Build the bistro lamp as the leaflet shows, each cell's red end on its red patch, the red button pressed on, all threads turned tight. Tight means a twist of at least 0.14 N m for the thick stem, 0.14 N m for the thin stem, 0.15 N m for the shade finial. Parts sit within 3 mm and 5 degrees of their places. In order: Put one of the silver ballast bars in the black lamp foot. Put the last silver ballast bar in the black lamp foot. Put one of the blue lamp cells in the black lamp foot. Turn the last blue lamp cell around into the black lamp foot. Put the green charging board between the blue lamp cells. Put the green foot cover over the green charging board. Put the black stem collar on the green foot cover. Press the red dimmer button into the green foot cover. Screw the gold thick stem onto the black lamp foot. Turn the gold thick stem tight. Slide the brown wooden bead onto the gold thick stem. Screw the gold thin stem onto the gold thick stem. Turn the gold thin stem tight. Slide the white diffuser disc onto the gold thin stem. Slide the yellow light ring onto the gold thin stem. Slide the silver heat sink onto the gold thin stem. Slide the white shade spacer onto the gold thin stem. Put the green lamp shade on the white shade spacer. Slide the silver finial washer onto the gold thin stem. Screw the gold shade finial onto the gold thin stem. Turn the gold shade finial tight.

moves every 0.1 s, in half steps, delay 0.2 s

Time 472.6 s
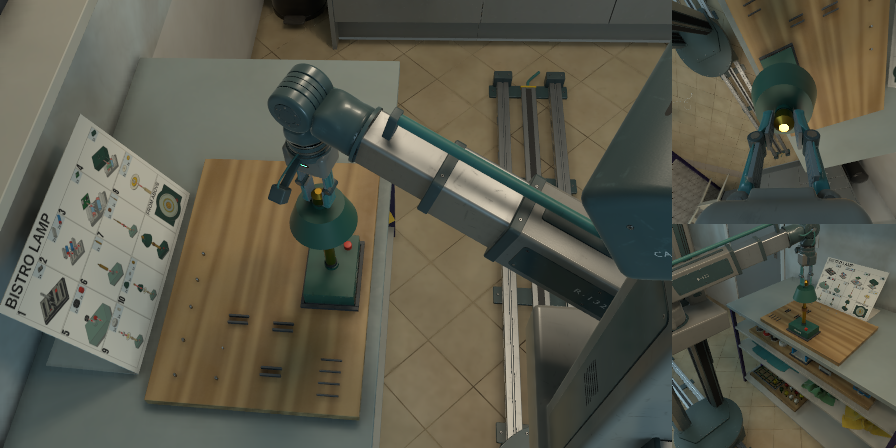C558 R475724403500600500415500553025e496673392

R500500500500654500500
R500500500500652500500
R500500500500652500500
R500500500500652500500
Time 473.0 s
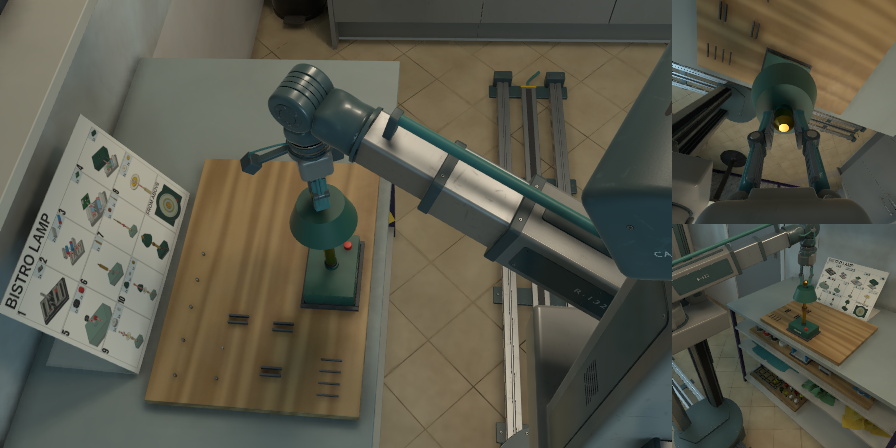C558 R475724403500600500482500598025e496673392

R500500500500654500500
R500500500500654500500
R500500500500652500500
R500500500500652500500
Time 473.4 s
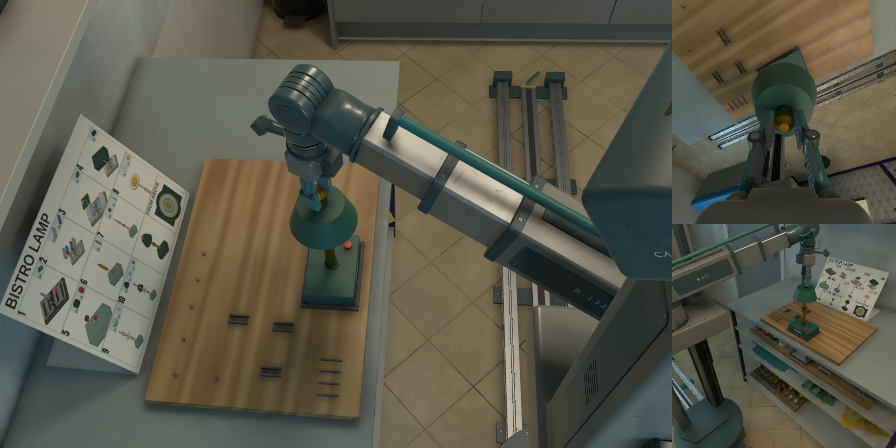C558 R475724403500600500560500580025e496673391

R500500500500652500500
R500500500500654500500
R500500500500654500500
R500500500500652500500
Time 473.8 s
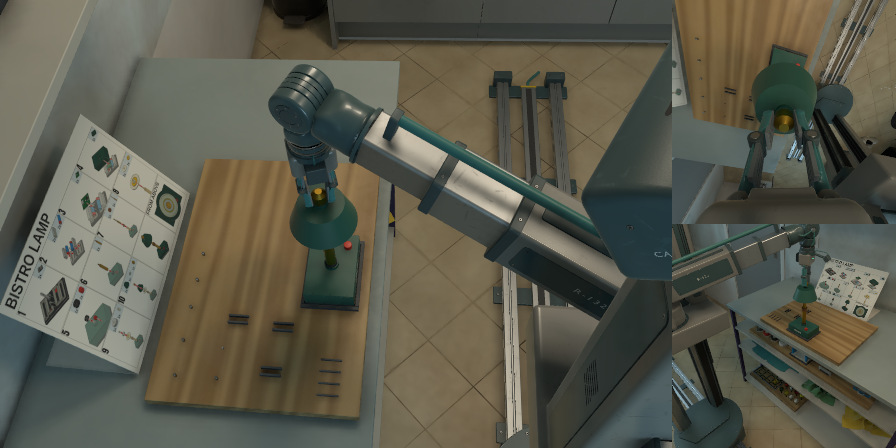C558 R475724403500600500600500509025e496673391

R500500500500652500500
R500500500500652500500
R500500500500654500500
R500500500500654500500
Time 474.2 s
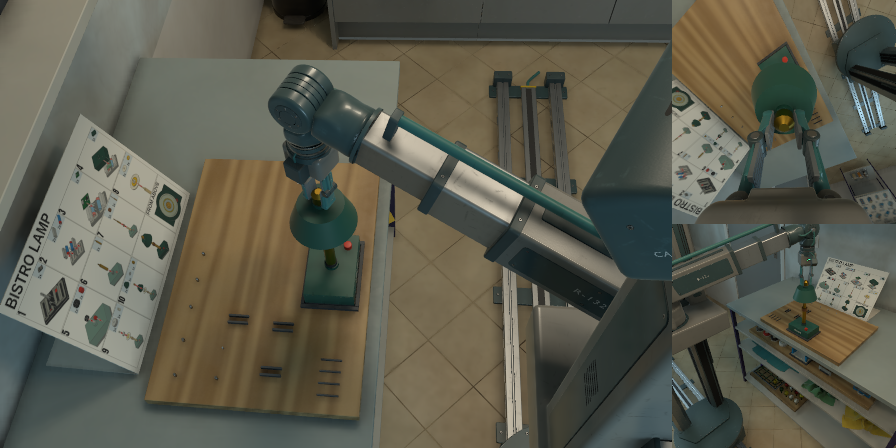C558 R475724403500600500574500433025e496673391

R500500500500646500510
R500500500500610500509
R500500500500570500500
hold
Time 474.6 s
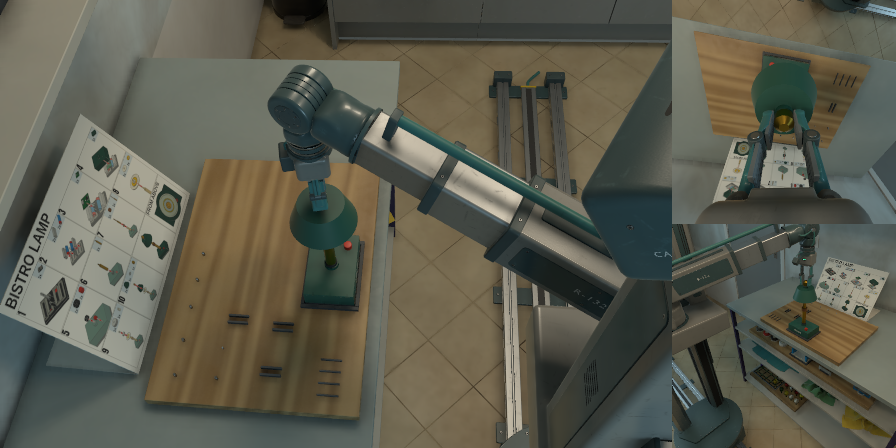C558 R475724403500600500500500400025e496673391

hold
hold
hold
hold
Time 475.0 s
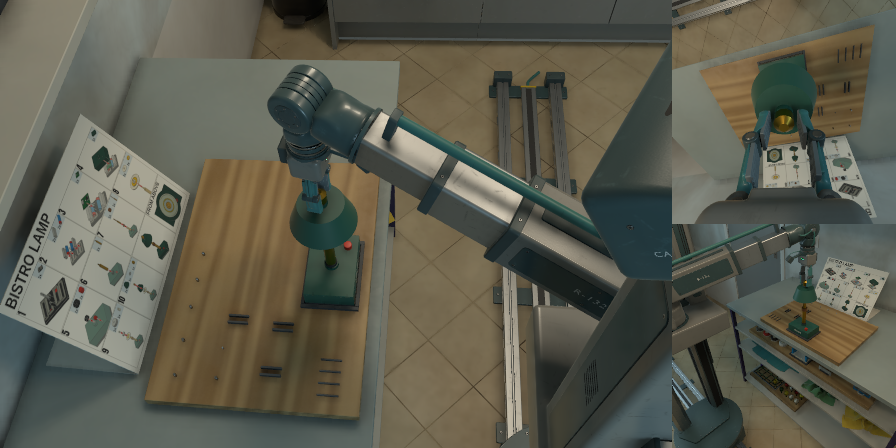C558 R475724403500600500470500405034e496673391

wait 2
R500500500500454500500
R500500500500408500500
R500500500500370500500
R500500500500356500500
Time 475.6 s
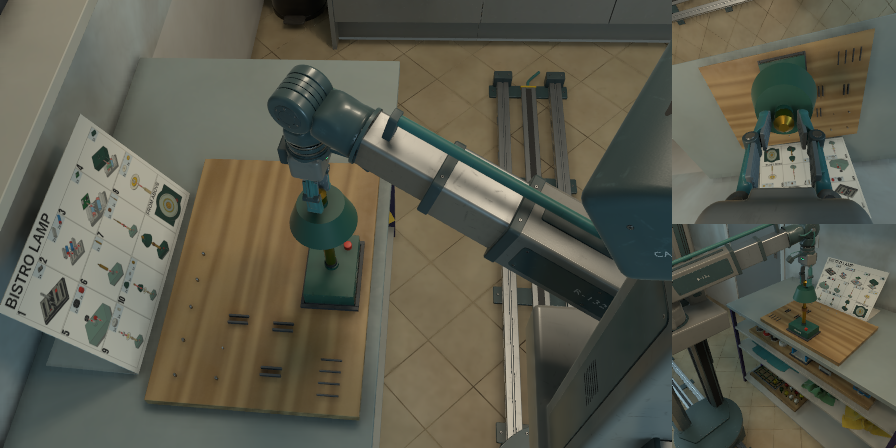C558 R475724403500600500480500402034e496673391

R500500500500350500500
R500500500500348500500
R500500500500348500500
R500500500500348500500
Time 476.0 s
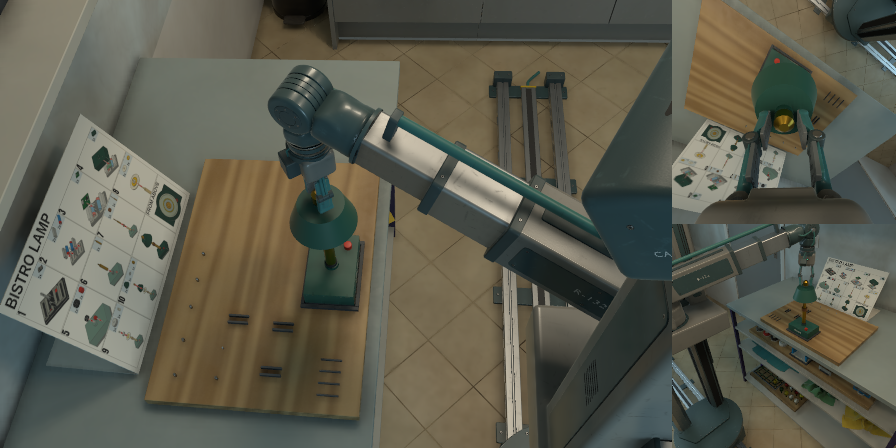C558 R475724403500600500554500416034e496673391

R500500500500348500500
R500500500500348500500
R500500500500348500500
R500500500500346500500
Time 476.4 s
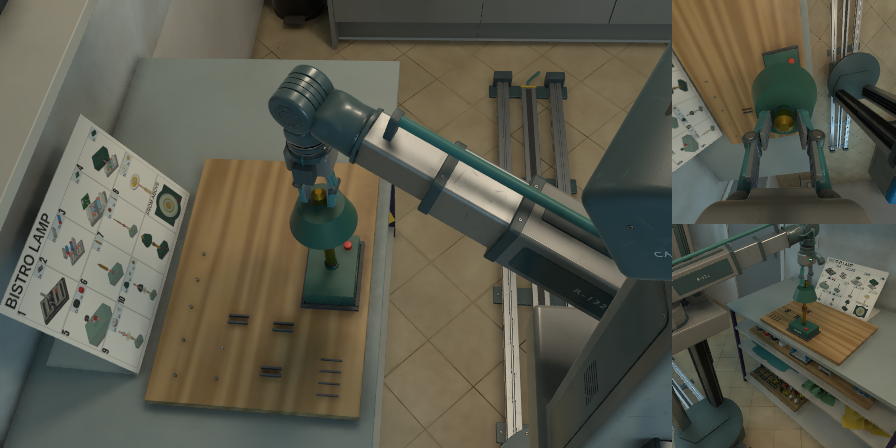C558 R475724403500600500599500483034e496673391

R500500500500346500500
R500500500500346500500
R500500500502348499500
R500500500502348499500
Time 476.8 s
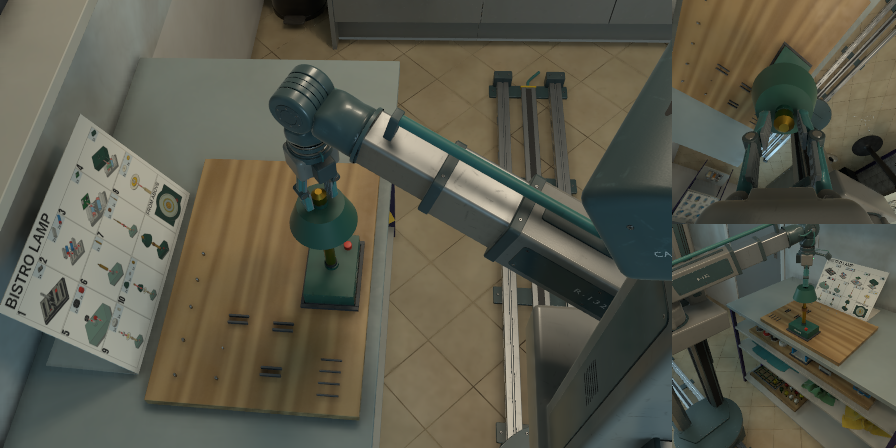C558 R475724403499600500579501562034e496673391

R500500500502348499500
R500500500500348500500
R500500500500348500500
R500500500500348500500
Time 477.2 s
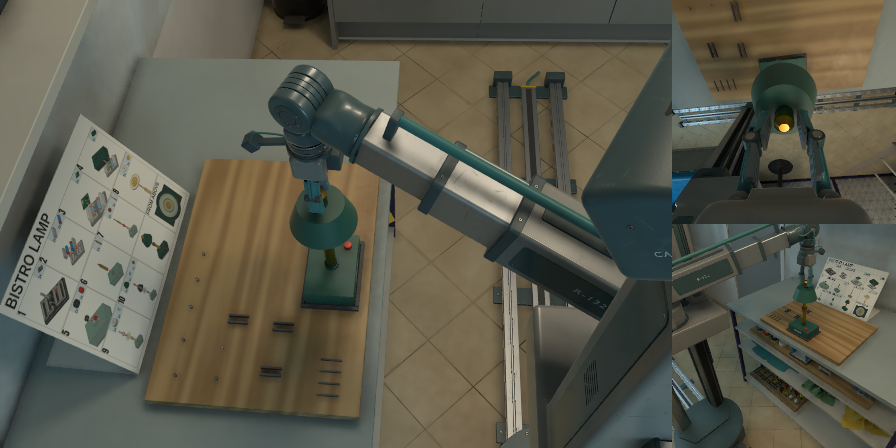C558 R475724403500600500507500600034e496673391

R500500500500348500500
R500500500500348500500
R500500500500346500500
R500500500500346500500
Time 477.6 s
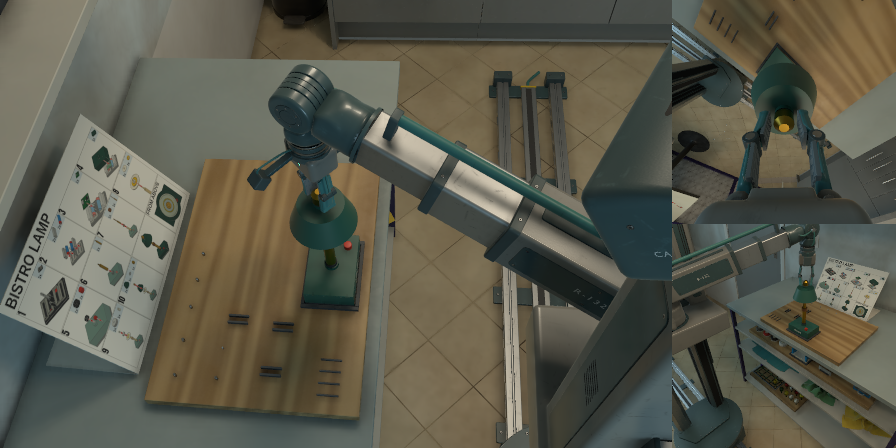C558 R475724403500600500432500573034e496673391

R500500500500346500500
R500500500500348500500
R500500500500348500500
R500500500500354500481
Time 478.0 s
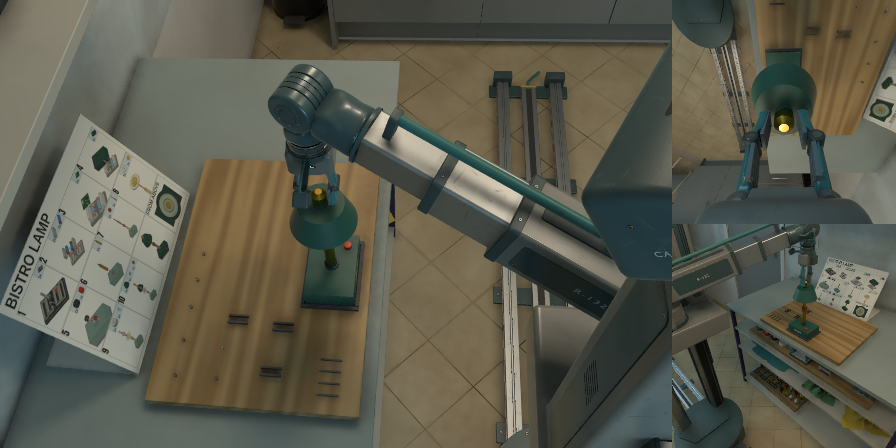C558 R475724403500600500400500498034e496673392

R500500500500390500500
R500500500500430500500
hold
hold
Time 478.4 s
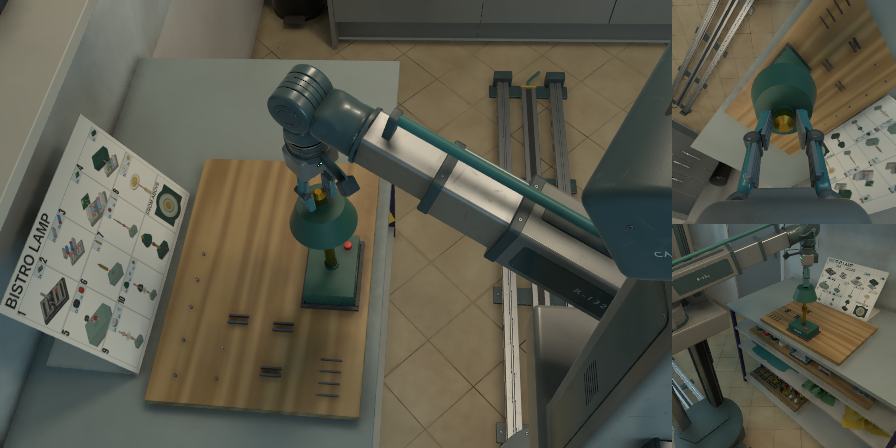C558 R475724403500600500426500432028e496673392

hold
hold
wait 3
R500500500500546500500
R500500500500592500500
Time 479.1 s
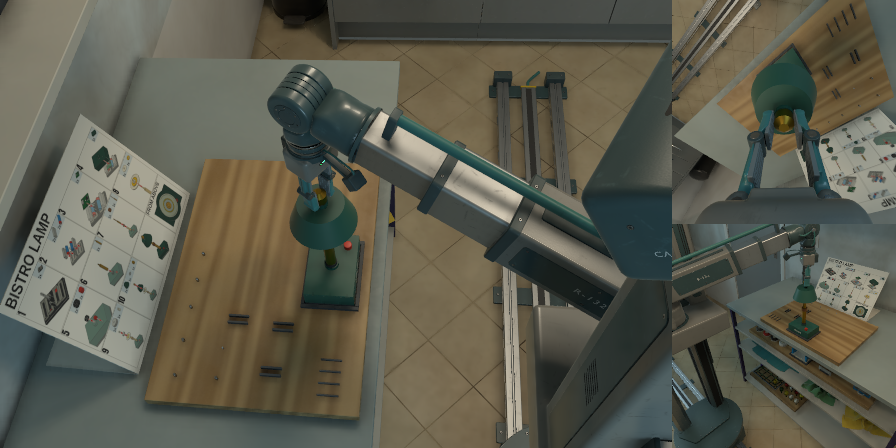C558 R475724403500600500433500426025e496673391

R500500500500630500500
R500500500500644500500
R500500500500650500500
R500500500500652500500
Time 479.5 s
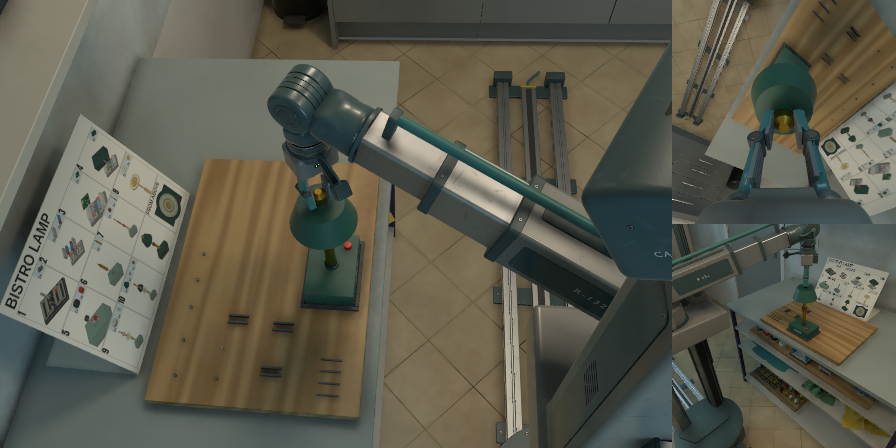C558 R475724403500600500411500455025e496673392

R500500500500652500500
R500500500500652500500
R500500500500652500500
R500500500500652500500
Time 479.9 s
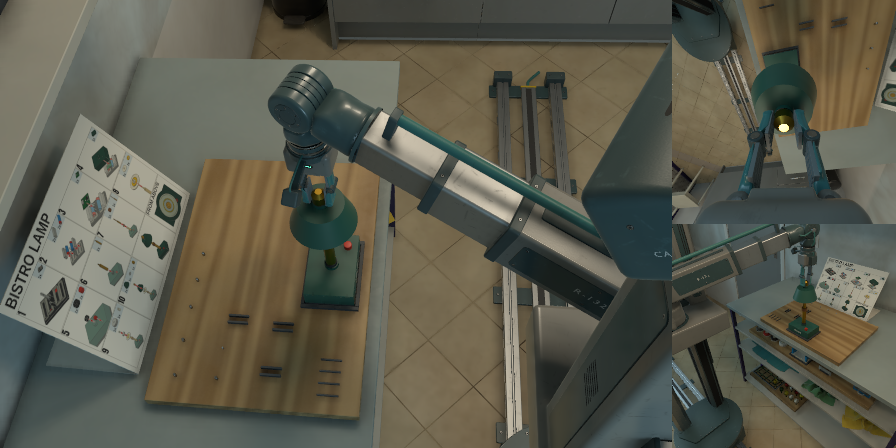C558 R475724403500600500406500534025e496673392

R500500500500654500500
R500500500500654500500
R500500500500654500500
R500500500500652500500
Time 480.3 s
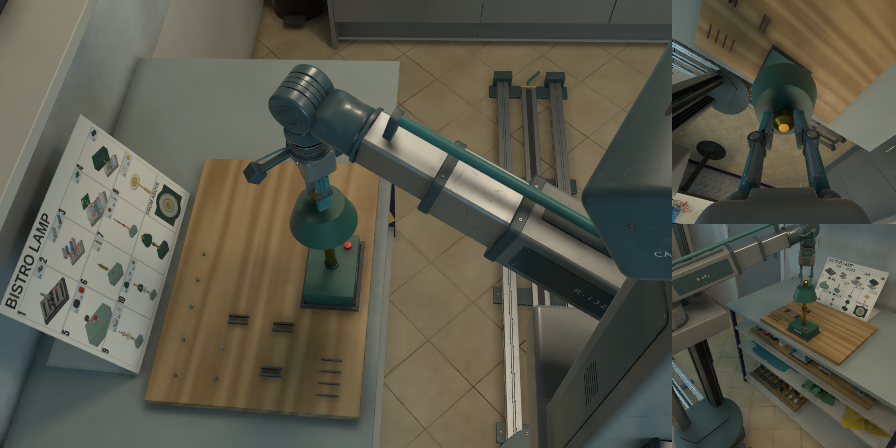C558 R475724403500600500462500592025e496673392

R500500500500652500500
R500500500500652500500
R500500500500652500500
R500500500500652500500
